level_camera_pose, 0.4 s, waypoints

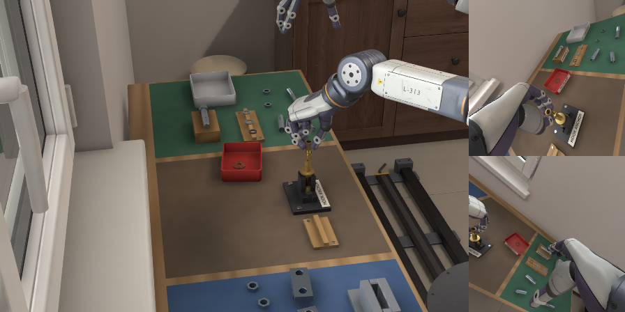R 150 574 1442, 0 100 0, -99 0 -14, 96, tips 15 -12 123, 21 106 124, 4 106 125, -13 107 122, -28 104 102. L 130 727 1201, 0 100 6, 87 3 -49, 6, tips 15 -36 123, 24 -58 125, 6 -57 124, -10 -43 56, -22 -42 51. Camera 867, -2 53 85, 100 3 0
R537644611500600500401500486096t500500500i500500500m500500500r500500500l500500500 L533682550500600506587503451006t500500500i500500500m500500500r500500500l500500500

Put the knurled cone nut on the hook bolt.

L532682550504600504533502406000t501489496i498507497m500503499r500501500l501501501
